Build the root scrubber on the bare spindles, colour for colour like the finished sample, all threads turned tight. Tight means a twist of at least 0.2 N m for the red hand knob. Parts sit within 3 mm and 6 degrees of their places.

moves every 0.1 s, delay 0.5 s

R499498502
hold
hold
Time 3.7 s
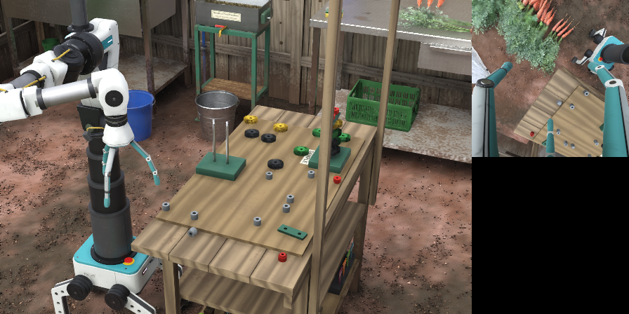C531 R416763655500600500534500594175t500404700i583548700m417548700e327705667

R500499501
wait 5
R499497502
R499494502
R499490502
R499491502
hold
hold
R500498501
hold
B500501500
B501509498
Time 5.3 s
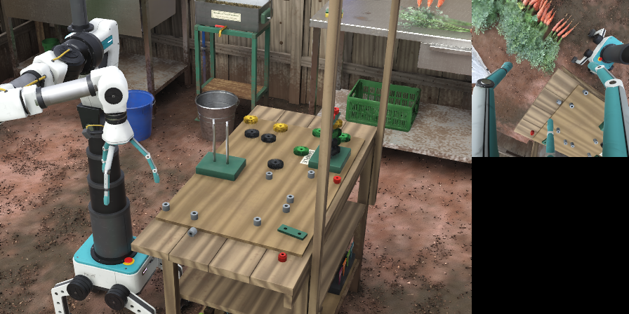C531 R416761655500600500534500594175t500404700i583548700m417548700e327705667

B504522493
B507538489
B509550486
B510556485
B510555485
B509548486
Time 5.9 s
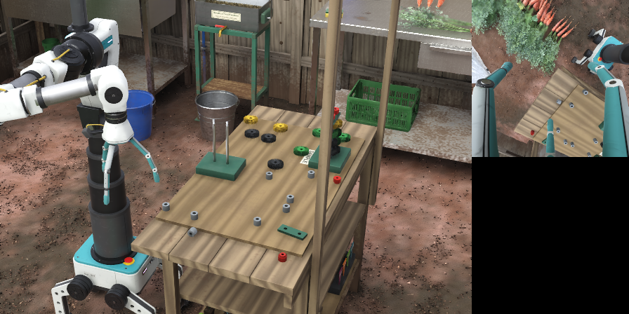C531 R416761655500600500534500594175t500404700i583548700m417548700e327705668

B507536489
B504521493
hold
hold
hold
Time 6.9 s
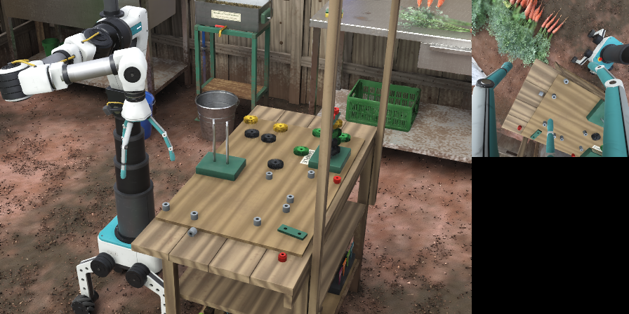C531 R425760686500600500541501591175t500404700i583548700m417548700e336705702

hold
R499499501
hold
hold
R500502502t500504500i496498500m504498500
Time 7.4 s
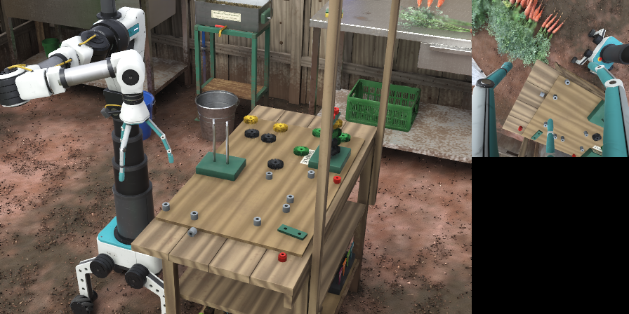C531 R424761684500600500541500591175t500404700i583548700m417548700e336705702

R500505503t500510500i491495500m509495500
R501507504t500512500i490494500m510494500
R501507504t500511500i491495500m509495500
R501508503t500511500i491495500m509495500
R501508503t500511500i491495500m509495500
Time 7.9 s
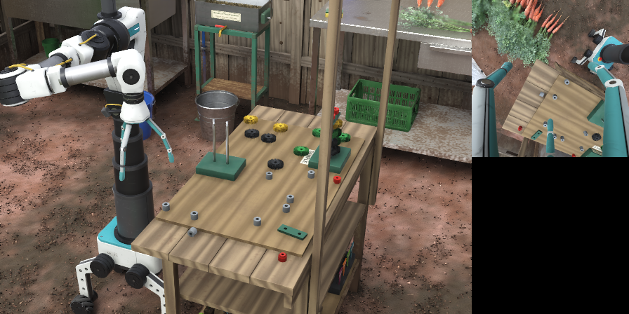C531 R425760684500600500541500591175t500404700i583548700m417548700e336705702

R501510505t500511500i491495500m509495500
R502512507t500511500i491494500m509494500
R503513508500499500500t500511500i490494500m510494500
R504513508t500511500i490494500m510494500
R504513508t500511500i490495500m510495500
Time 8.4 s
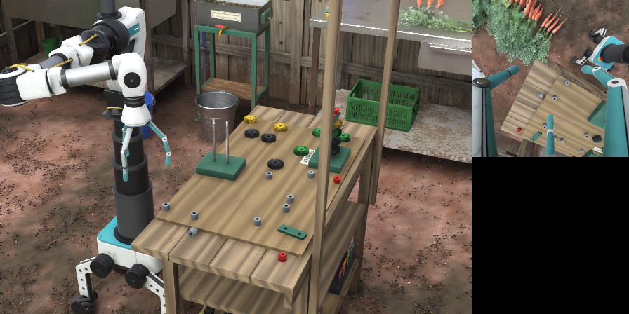C531 R425764685500600500541500591146t500421700i569540700m431540700e336705702

R504514509t500511500i490495500m510495500
R504515510t500511500i490494500m510494500
R505515511t500512500i490494500m510494500
R506516511t500512500i490494500m510494500
R506516512500499500500t500512500i490494500m510494500
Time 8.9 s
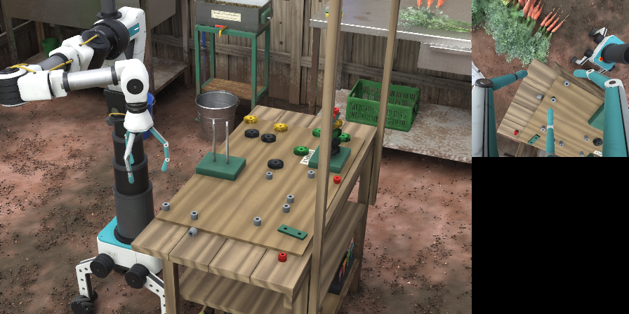C531 R426769687500600500540500592110t500439700i554531700m446531700e336705702

R506516512t500512500i489494500m511494500
R505516512t500511500i489494500m511494500
R505516511t500506500i495497500m505497500
R506516511t500503500i495497500m505497500
R506516512500499499500t500506498i493496498m507496498
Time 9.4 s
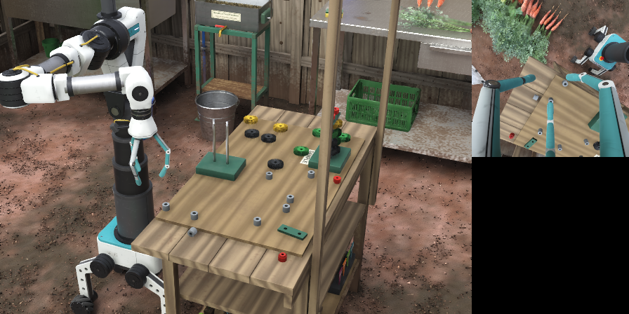C531 R428776690500600500540500592077t500457700i539523700m461523700e338706702

R506516512t500501500i498499500m502499500
R506516512
R506516511i502501501m498501501
R506516511t500499500
R505515511
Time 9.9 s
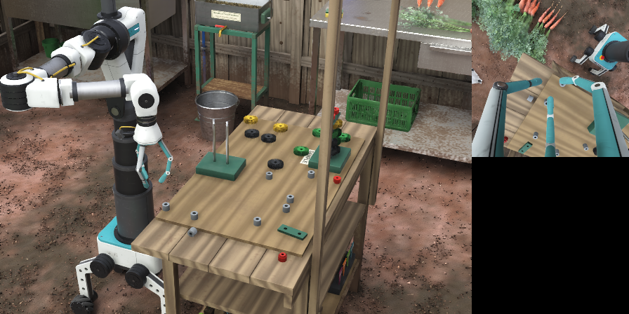C531 R431784695499600500539500592044t500473700i525515700m475515700e340708700

R505514511499499500500
R505514510
R504514510
R504514509
R504512509
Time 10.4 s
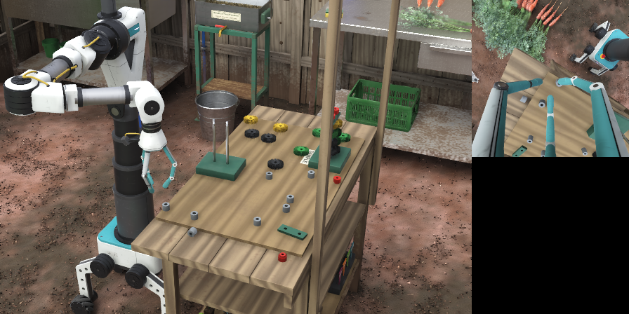C531 R434792699500600500538500592040t500474700i523513700m477513700e343711699

R504511507
R503509507
R502509506
R502509506500499500500
R502509506
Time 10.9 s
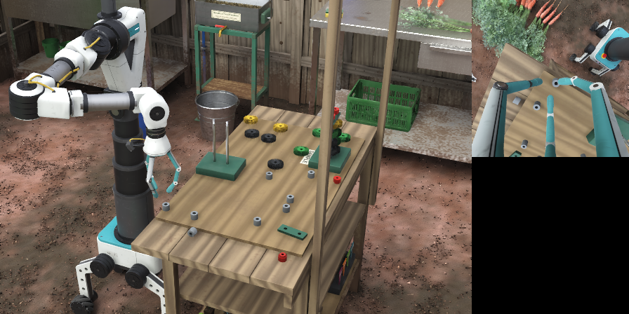C531 R436799703500600500537500593040t500474700i523513700m477513700e346714698

R502507505
R501504504
R501503503
R501503504
R501503504
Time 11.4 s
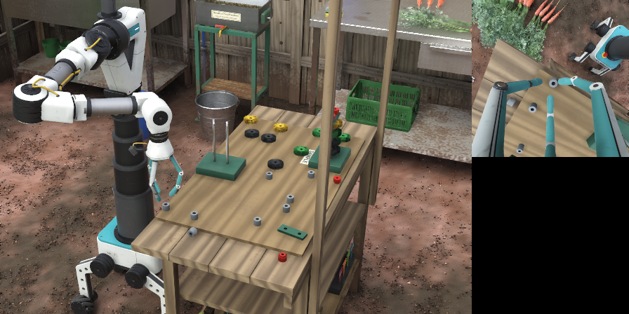C531 R438804706500600500537500593040t500474700i523513700m477513700e348717698

R501502503
R500501502
hold
hold
hold
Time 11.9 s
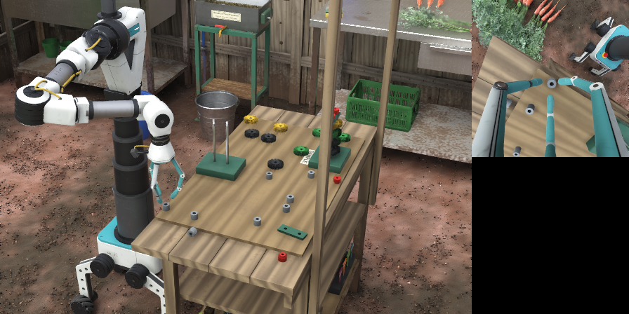C531 R439807707500600500537500593040t500474700i523513700m477513700e349718697

hold
hold
R500498503
R500497503
R500497503
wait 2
R500508503
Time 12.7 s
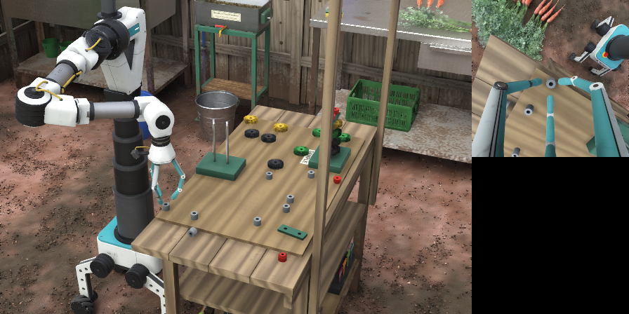C531 R439808707500600500537500593040t500474700i523513700m477513700e350719697

R501516503
R501522503
R501519502
R500512502
R500505502
hold
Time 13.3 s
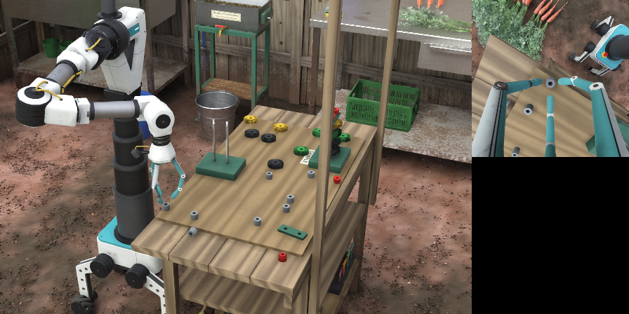C531 R439808708500600500537500593040t500474700i523513700m477513700e350719697

hold
hold
Rt500503500i497498500m503498500
Rt500509500i492495500m508495500
Rt500503499i496497499m504498499
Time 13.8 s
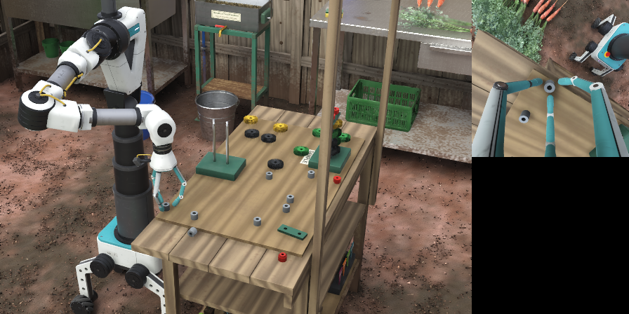C531 R440816708500600500537500593040t500474700i523513700m477513700e351722697

Rt500514496i482490494m518490494
Rt500504500i497498500m503498500
Rt500497501i503502501m497502501
Rt500508497i487492495m513492495
Rt500522491i471484486m529483486
R500497502t500532487i461478479m539477479
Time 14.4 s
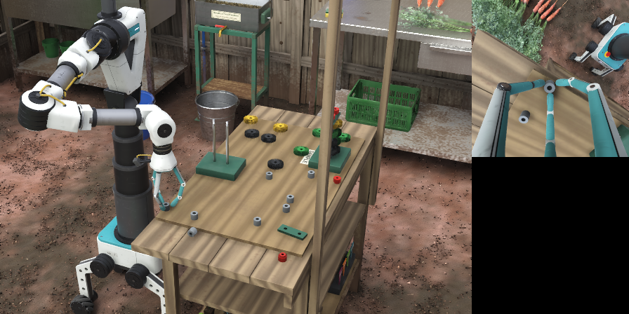C531 R440816708500600500537500593027t500480699i517510700m483510700e351722697

R502489505t500531487i461478479m539478479
R505478509
R510465517m538477479
R516455526t500529488
R521451533
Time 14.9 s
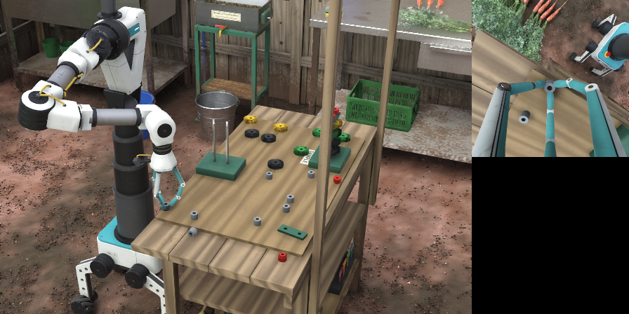C531 R440816708500600500537500593018t500483698i513507698m487507698e351722697

R524450537e531506495
R526451539
R526451540
R526453542
R526454543
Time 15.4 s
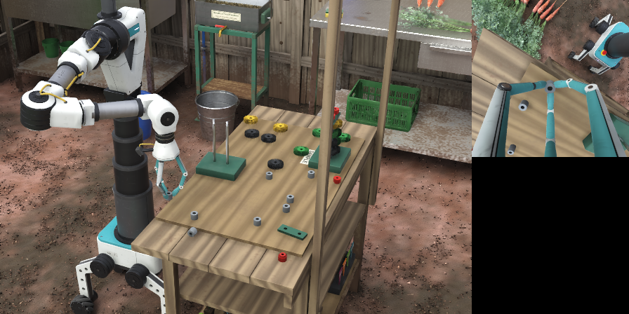C531 R443806713500600500537500593017t500484697i512507698m488508698e354722696

R527456544
R526457545e553487502
R526461546e550471503
R523465544e543461504
R518475537e533465505
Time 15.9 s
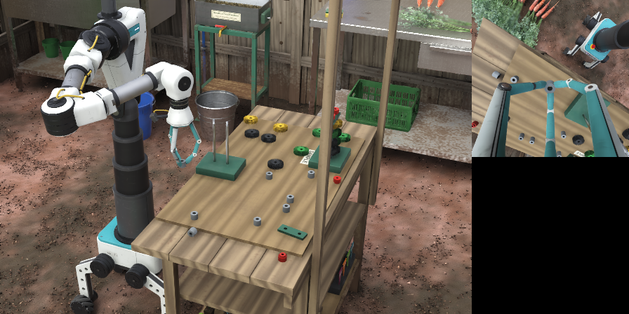C531 R453786728500600499537500593017t500484697i512507698m488508698e372726694

R513485527e520472504
R507493515
Ri461477478m539477478
hold
hold
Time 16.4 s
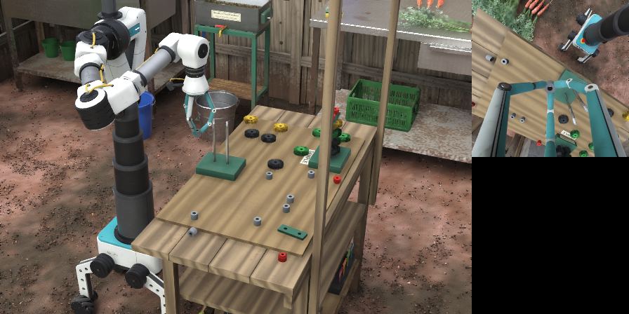C531 R465768746500600499537501593017t500484697i512507698m488508698e397719696

hold
hold
hold
hold
hold
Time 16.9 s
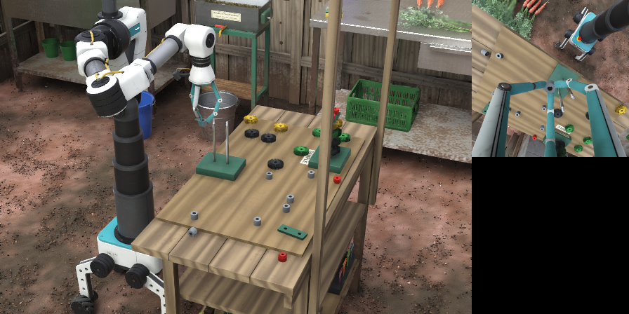C531 R470763755500600500537500593017t500484697i512507698m488508698e404711697

R504499510
R508499519
R512499527
R513500531
R513500532
R513500531
R511501526
R508502520
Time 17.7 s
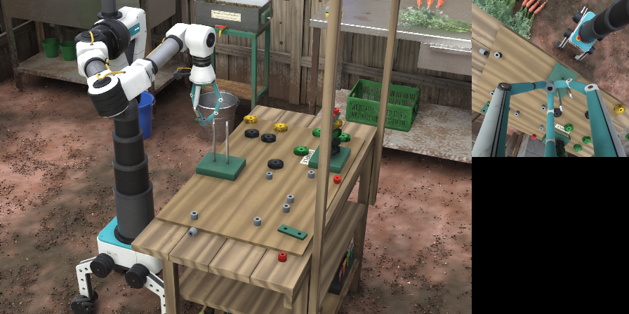C531 R471763757500600500536500593017t500484697i512507698m488508698e406711698

R504502512501500499500
hold
hold
hold
hold
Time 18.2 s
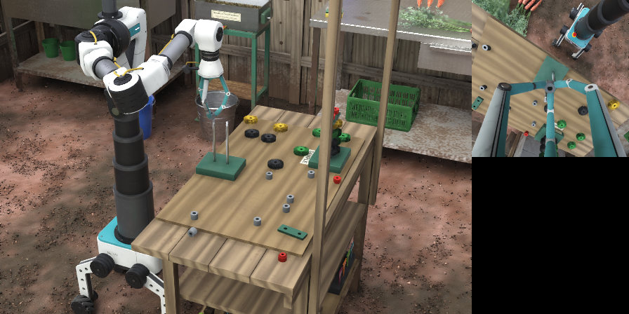C531 R477764770500600500537500593017t500484697i512507698m488508698e420711703

R500501501t500528489
R500503501
R499505501
R499505501
R499506501
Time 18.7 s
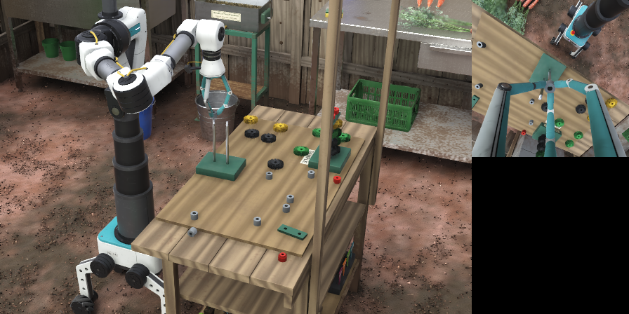C531 R479764773501600501537499593017t500484697i512507698m488508698e421712704

R500506501
R500506502499500500500
R499506502
R499506502
R499506502
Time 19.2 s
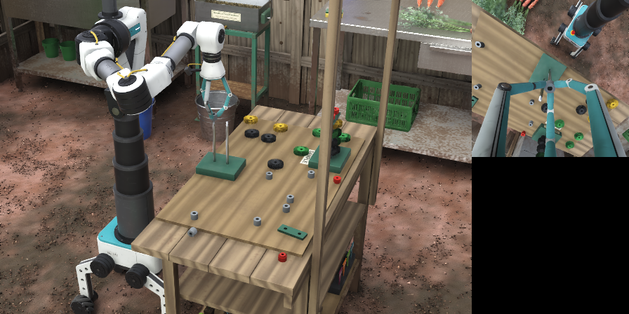C531 R479766772500600501537499593017t500484697i512507698m488507698e421713704

R499506501
R499506502
hold
R500501502
hold
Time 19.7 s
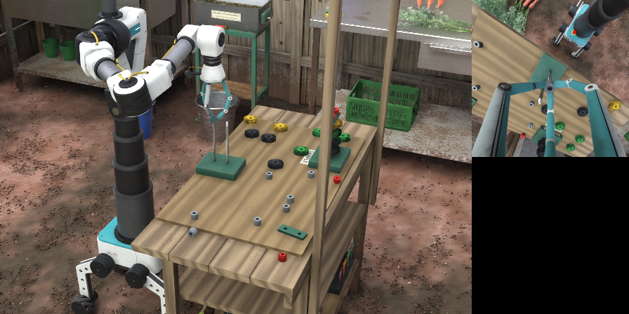C531 R479769772500600500537500593017t500484697i512507698m488507698e421715704

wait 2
R499510501
R499522501e493511497
R499535501e493517498
R499542501e492521498
R499546502
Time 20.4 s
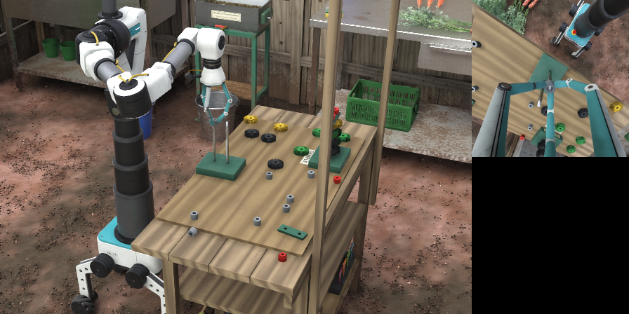C531 R479772772500600500537500593017t500484697i512507698m488507698e421716704

R499547502500500500500
R500546502
R500544501t500528490m540478478
R500536501
R499527501
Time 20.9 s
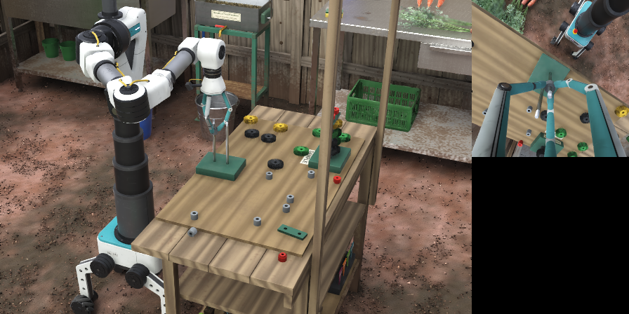C531 R479782772500600500537500593017t500484697i512507698m488507698e420721704

R499515502
Rt500527490i461479479m538478479
hold
Rt500526491i463480480m537479480
hold
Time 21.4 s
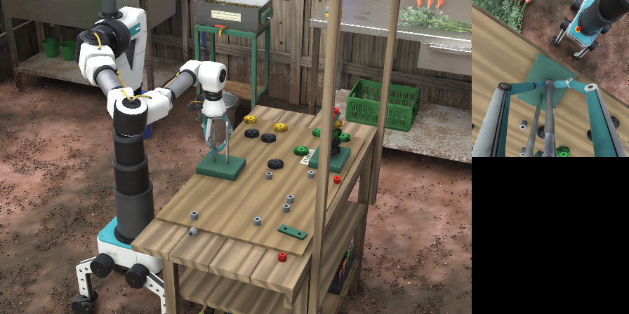C531 R479802772500600500537500593017t500484698i512507698m488508698e418732705

Rt500519493i472484486m528484486
R499498501t500507498i490494497m510494497
Rt500499500i500501500m499500500
R500498501t500499500i501501500m499501500
Rt500499500i501501500m499501500
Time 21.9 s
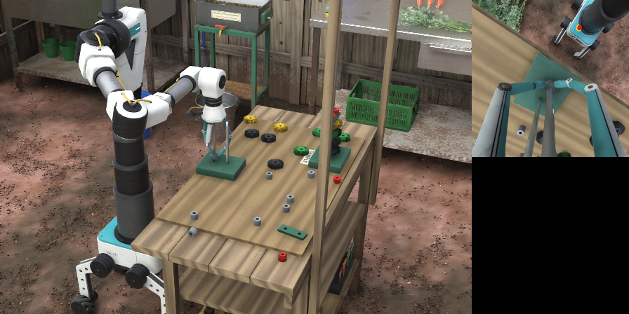C531 R479806772500600500537500593017t500484698i512507698m488507698e417734705

Rt500498500i501500500m499501500
Rt500494500i506503500m494503500
Rt500487500i512507500m488507500
Rt500483501i516509501m484509501
Rt500481501i517510501m483509501
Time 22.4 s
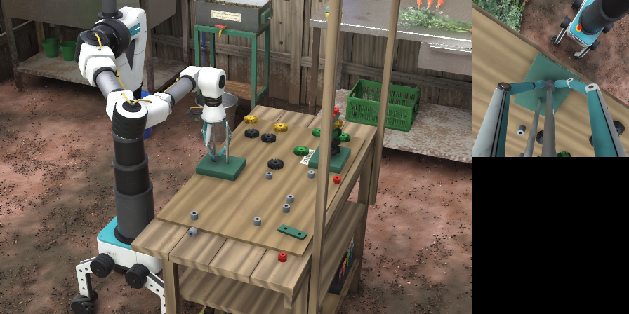C531 R479806772500600500537500593021t500482698i514508698m486509699e417734705

Rt500489501
Rm494503500
Rt500499500
hold
R499497501
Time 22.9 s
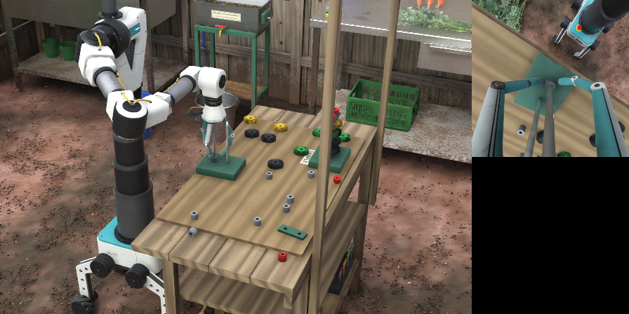C531 R479806772500600500537500593048t500468699i526515699m474515699e417734705

R499489501
R499478501
R500462501
R500448502
R500438502e504467496
R499434502e505462497
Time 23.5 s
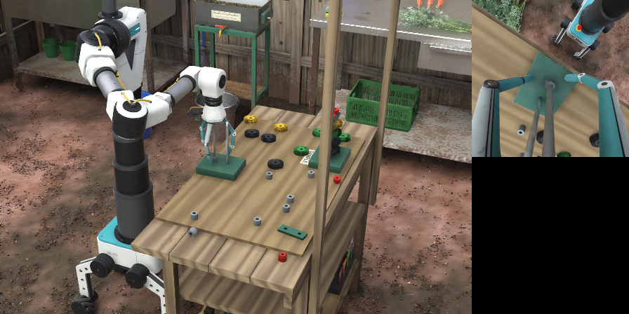C531 R479806772500600500537500593073t500457699i537521700m463521699e417734705

R499433501
R500434502
R507443502500501501500e505459501
R516455502500502501500e510461505
R534475503500504500500
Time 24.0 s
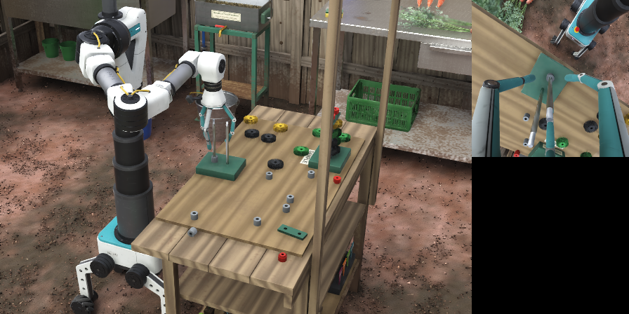C531 R479789772501600500537500593073t500457699i537521700m463521699e419726704

R549495503500505500500
R558514503500506500500
R559525503500506500500
R555534504499507499500
R551540503499507499500
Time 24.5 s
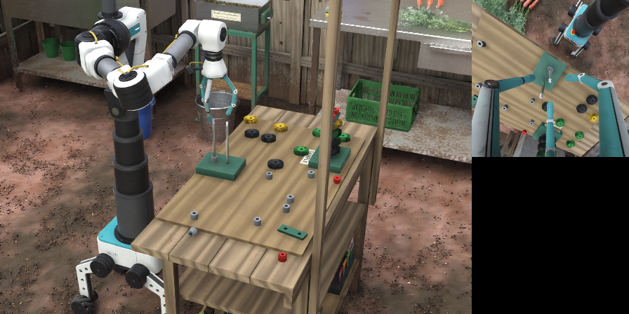C531 R481763772500600500537500593073t500457699i537521700m463521699e423708705

R548546503499507499500e523522521
R545549502500507499500e520522520
R541552503500507498500
R537554502500507498500
R532555502499506499500
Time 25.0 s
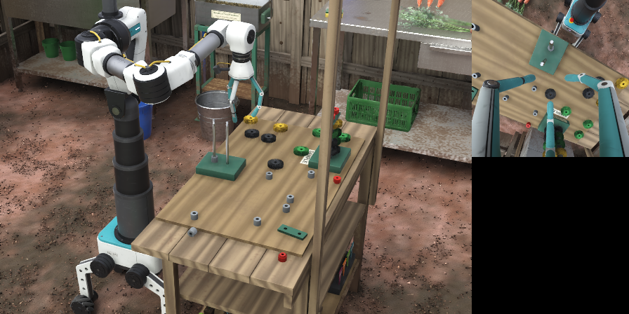C531 R505768773499600501545500589073t500457699i537521700m463521699e437710714

R527553502499506499500e513533522
R520544502
R513532502
R507517501500501499500
hold
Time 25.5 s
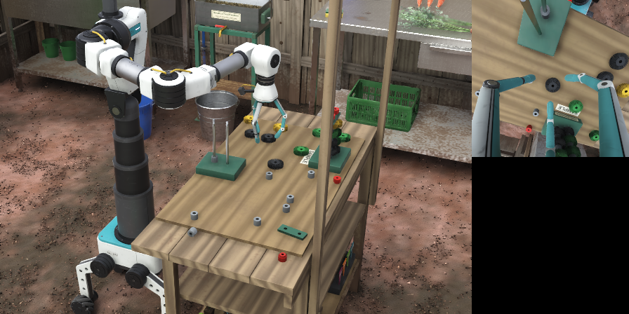C531 R524790773499600501555500584073t500457699i537521700m463521699e447720724

hold
hold
R499507505
R500516507
R500521508
